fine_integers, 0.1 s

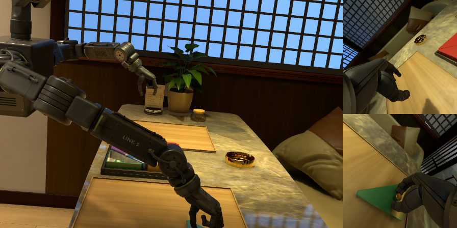R 652 -454 33, 0 0 -100, 100 -8 0, 24, tips 13 20 104, 20 56 105, 6 56 106, -8 34 56, -18 33 50. L 471 380 201, 10 0 -99, -99 0 -10, 25, tips 12 -13 104, 13 -66 105, 5 -37 62, -8 -34 55, -18 -33 50. Base. Camera 504 -1380 539, 4 97 -23, 99 -2 10
65229,-45373,3267,-23042,-21325,30,2361,1309,1995,10433,1983,5623,10547,571,5610,10554,-847,3357,5555,-1763,3286,4993,47103,38006,20122,-21729,21654,-1082,2505,1247,-1345,10414,1253,-6564,10502,533,-3656,6244,-818,-3386,5530,-1831,-3308,4966,0,0,0

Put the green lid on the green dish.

65271,-45354,2804,-23050,-21323,17,1509,1309,2395,10433,1983,5123,10547,570,5010,10554,-852,3377,5509,-1777,3288,4982,47109,37996,20122,-21729,21654,-1082,2473,1263,-1376,10415,1259,-6609,10499,535,-3653,6195,-818,-3388,5534,-1818,-3308,4975,5,21,1
